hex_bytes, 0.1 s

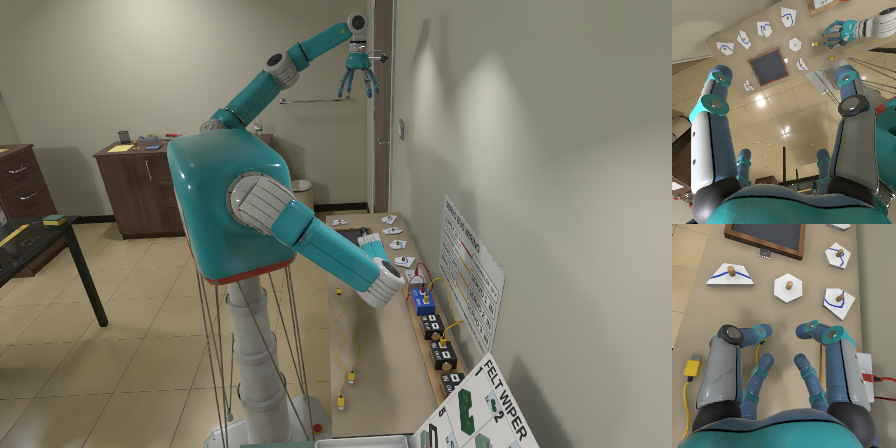R 98 765 1200, 8 71 69, 86 30 -41, 40, tips 0 -27 123, 26 0 123, 0 26 123, -26 0 124. L 70 217 1428, 0 100 0, 44 0 -90, 126, tips 0 73 123, 73 0 123, 0 -73 123, -73 0 123. Base. Camera 868, -2 45 89, 100 4 0

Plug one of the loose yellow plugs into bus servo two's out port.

7DC7D981B8308708CBAE7800800800800800800800800800800800800800800800800800800000800800800800800800800800800800800800800800800
